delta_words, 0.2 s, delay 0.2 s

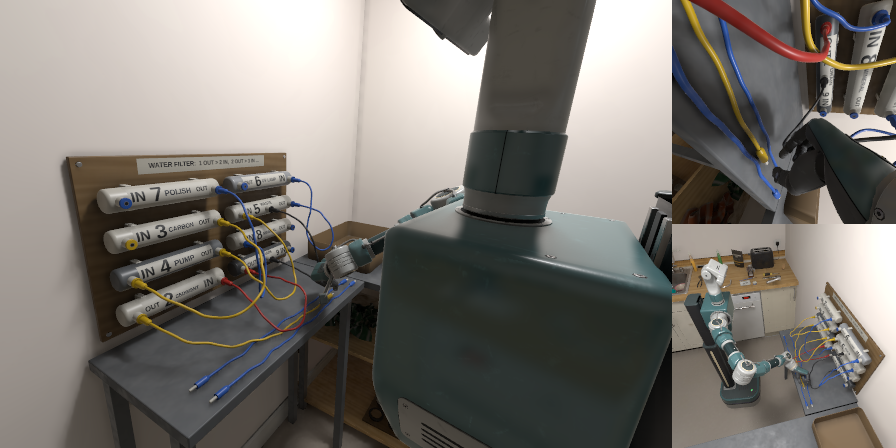R 5 465 906, 37 73 58, -86 2 52, 5, tips 15 33 124, 16 63 125, 6 44 74, -10 40 66, -21 39 60. Base. Camera 505, 1 27 96, 100 -5 0

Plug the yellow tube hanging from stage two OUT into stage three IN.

R right 10 down 23 away 19 tipaway 0 close 5t500504500i500494500m500500500r500500500l500500500 B500500500
